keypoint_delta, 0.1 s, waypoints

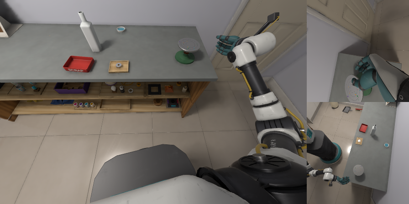R 367 328 582, -56 20 80, 71 62 34, 28, tips 15 25 124, 21 68 125, 4 69 125, -12 69 122, -28 72 109. Base. Camera 512, 3 87 50, 100 -3 0

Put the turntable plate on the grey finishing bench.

R491537501497464499486487498t500499500i500501500m500501500r500500500l500500500 B500500500
